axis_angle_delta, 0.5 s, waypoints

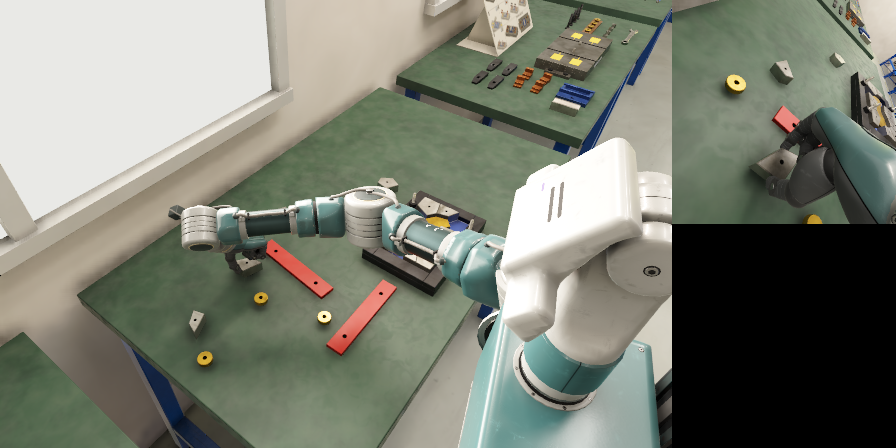R 628 -292 875, -1 0 -100, -25 -97 0, 21, tips 15 21 124, 14 71 125, 7 43 66, -10 40 58, -21 40 53. Base. Camera 177 309 1696, 26 -67 -69, -92 -38 2

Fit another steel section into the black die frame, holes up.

position: -4.7 -4.7 7.6; rotation: -0.06 0.02 -1.00 12.4; gripper: 0.6; thumb: 0.2 2.2 -0.5; index: 0.3 -2.3 -0.6; middle: 0.0 0.1 -0.3; ring: 0.0 0.1 -0.2; little: 0.0 0.1 -0.1
base: 0.0 0.0 0.0
